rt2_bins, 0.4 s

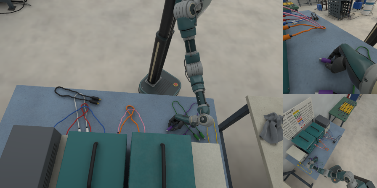R 365 -587 13, -15 -58 -80, -96 26 -1, 3, tips 16 33 124, 16 59 125, 7 44 68, -10 40 60, -21 39 54. Base. Camera 379 -1053 1108, -24 43 -87, 79 61 8

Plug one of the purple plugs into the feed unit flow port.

0 128 128 148 128 128 128 255 128 126 129 127 130 130 128 128 125 128 129 127 128 129 127 128 128 128
